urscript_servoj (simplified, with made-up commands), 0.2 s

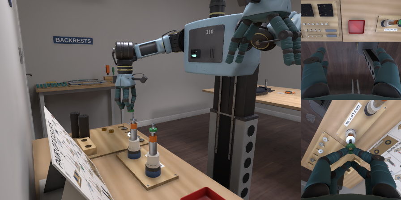R joints 73 35 -80 105 76 -94 28, 440 -95 220, 0 0 -100, 76 65 0, 7, tips 19 -12 130, 19 11 130, -19 6 130, -19 -5 130. L joints -37 87 67 126 106 -115 127, 321 371 412, 0 0 -100, 0 -100 0, 112, tips 19 66 131, 19 -66 131, -19 -66 131, -19 66 131. Torso joints 774. Base. Camera 758 632 416, -50 -84 -21, -86 51 0
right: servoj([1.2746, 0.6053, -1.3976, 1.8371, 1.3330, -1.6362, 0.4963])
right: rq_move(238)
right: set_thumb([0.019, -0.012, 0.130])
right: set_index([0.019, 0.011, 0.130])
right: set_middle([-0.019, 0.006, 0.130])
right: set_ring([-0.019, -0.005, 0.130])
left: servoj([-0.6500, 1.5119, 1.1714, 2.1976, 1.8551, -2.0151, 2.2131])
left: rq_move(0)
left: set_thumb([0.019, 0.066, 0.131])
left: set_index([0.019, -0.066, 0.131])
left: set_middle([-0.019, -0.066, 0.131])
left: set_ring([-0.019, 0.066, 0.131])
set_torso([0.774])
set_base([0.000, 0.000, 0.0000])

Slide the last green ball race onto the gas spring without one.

right: servoj([1.2686, 0.5904, -1.4016, 1.8548, 1.3273, -1.6384, 0.5283])
right: rq_move(255)
right: set_thumb([0.019, -0.004, 0.126])
right: set_index([0.019, -0.002, 0.124])
right: set_middle([-0.019, -0.008, 0.123])
right: set_ring([-0.019, 0.008, 0.123])
set_base([0.000, 0.000, -0.0001])
